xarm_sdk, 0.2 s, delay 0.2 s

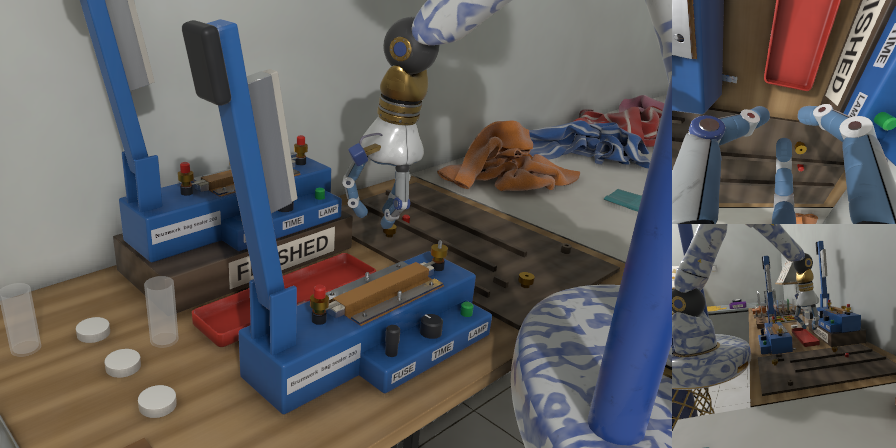R 385 320 104, 5 11 -99, 94 33 8, 35, tips 0 -25 147, 22 12 146, -22 13 147. Base. Camera -540 471 528, 90 -8 -43, -8 -100 3
arm.set_servo_cartesian([384.6, 320.1, 104.5, 175.2, -4.8, 109.5])
arm.set_gripper_position(207)
arm.move_thumb(0.0, -25.3, 146.5)
arm.move_index(21.8, 12.3, 146.4)
arm.move_middle(-22.0, 12.7, 146.6)
base.move(0.0, 0.0, 0.0)

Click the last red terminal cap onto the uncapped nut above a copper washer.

arm.set_servo_cartesian([464.0, 286.3, 86.2, 178.4, -2.9, 71.9])
arm.set_gripper_position(205)
arm.move_thumb(0.0, -24.9, 146.5)
arm.move_index(21.4, 12.2, 146.4)
arm.move_middle(-21.6, 12.1, 146.7)
base.move(-0.1, 0.2, 0.0)
